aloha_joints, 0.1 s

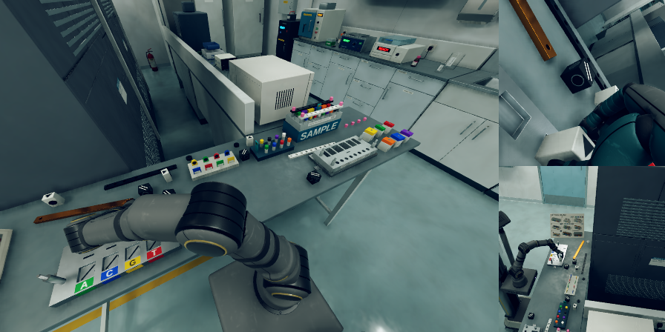R joints -56 25 2 94 -52 62 85, 413 318 58, 7 -23 -97, 99 -10 10, 13, tips 6 22 103, 13 56 106, 5 38 53. Torso joints 489. Base. Camera 11 123 583, 62 -32 -72, -45 -89 0
[-0.971, 0.429, 0.029, 1.649, -0.903, 1.077, 1.488, 0.16, 0.006, 0.022, 0.103, 0.013, 0.056, 0.106, 0.005, 0.038, 0.053, 0.489, 0.000, 0.000, 0.000]

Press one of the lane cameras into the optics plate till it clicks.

[-0.971, 0.429, 0.029, 1.650, -0.903, 1.076, 1.489, 0.21, 0.007, 0.017, 0.104, 0.013, 0.061, 0.106, 0.005, 0.037, 0.054, 0.489, 0.000, 0.000, 0.000]
